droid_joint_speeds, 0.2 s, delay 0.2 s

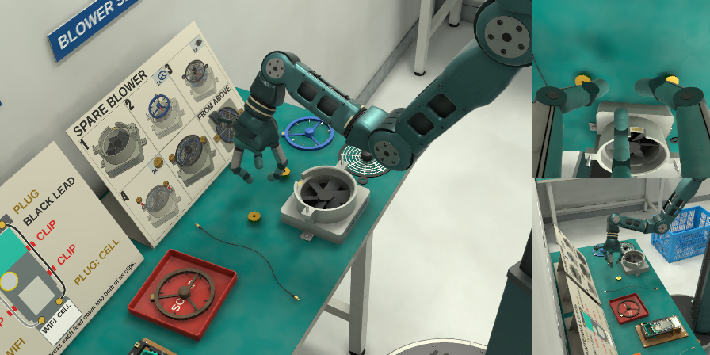R joints -17 23 86 38 -93 116, 486 197 82, 0 0 -100, -1 -100 0, 35, tips 0 -26 152, 22 13 152, -23 13 152. Torso joints 727. Camera -400 712 1076, 61 -36 -70, -57 -82 -7

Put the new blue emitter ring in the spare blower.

[0.39, 0.16, -0.29, 0.06, -0.11, -0.32, 0.76, 0.000, 0.000, 0.000, 0.000, 0.000, 0.000, 0.000, 0.000, 0.000, 0.000]
